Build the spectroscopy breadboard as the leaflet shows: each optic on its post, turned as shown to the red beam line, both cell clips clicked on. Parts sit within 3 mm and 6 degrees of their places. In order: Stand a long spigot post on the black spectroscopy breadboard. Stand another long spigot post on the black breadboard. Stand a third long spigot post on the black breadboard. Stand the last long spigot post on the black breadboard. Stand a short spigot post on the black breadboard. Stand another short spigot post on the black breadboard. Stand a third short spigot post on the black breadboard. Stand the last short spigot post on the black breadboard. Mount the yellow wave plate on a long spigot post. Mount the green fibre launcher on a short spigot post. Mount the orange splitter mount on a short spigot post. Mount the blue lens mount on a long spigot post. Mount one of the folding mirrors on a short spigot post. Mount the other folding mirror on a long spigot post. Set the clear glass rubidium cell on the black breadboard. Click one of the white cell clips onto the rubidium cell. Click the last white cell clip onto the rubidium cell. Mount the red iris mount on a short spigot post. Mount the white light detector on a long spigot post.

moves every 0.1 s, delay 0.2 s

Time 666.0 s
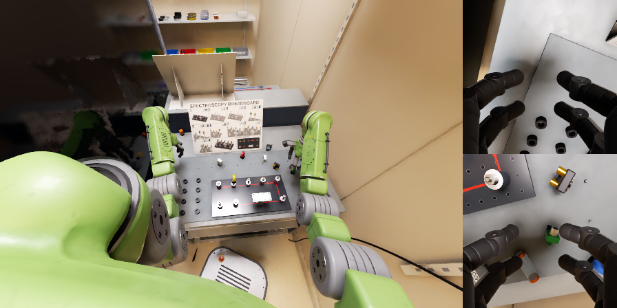C553 R584661358500600498527502596039t518472647i518527646m482528647r482473647e567618286 L425664374500600500591500542032t518524647i518476647m482477647r482524647e448618302

R511526501502509499500
R502513500
hold
hold
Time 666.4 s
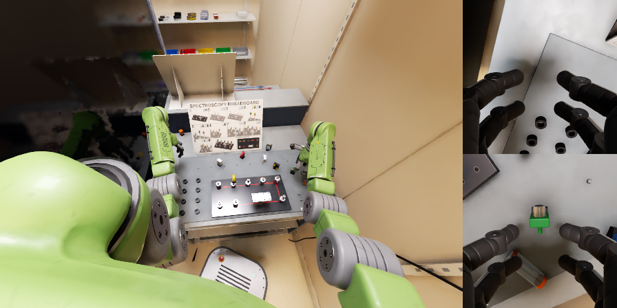C553 R592673359500600499545501589039t518472647i518527646m482528647r482473647e570618286 L425664374500600500591500542032t518524647i518476647m482477647r482524647e447618302

hold
hold
R500499498
L501498498
hold
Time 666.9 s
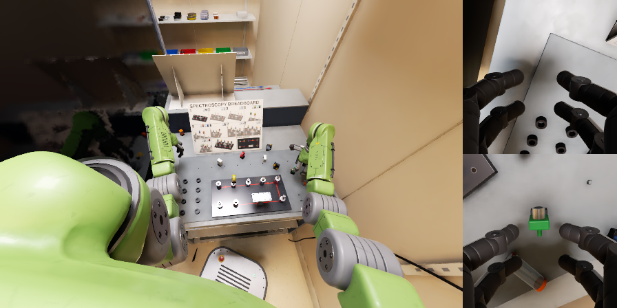C553 R591673359500600500544500590039t518472647i518527646m482528647r482473647e570618286 L425664374500600500591500542032t518524647i518476647m482477647r482524647e448618302

L501499498
hold
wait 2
R502502498
R502506498
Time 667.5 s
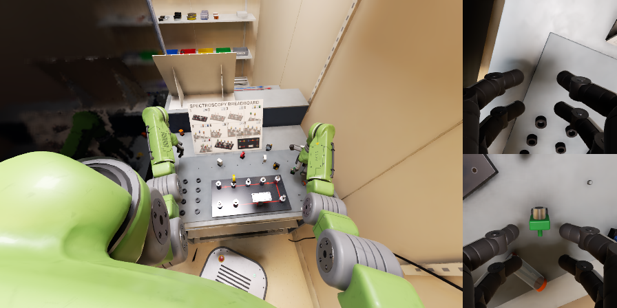C553 R591673359500600500544500590039t518472647i518527646m482528647r482473647e570619285 L425664374500600500591500542032t518524647i518476647m482477647r482524647e448618302

R502512498
R501515498
R501514498
R500509498
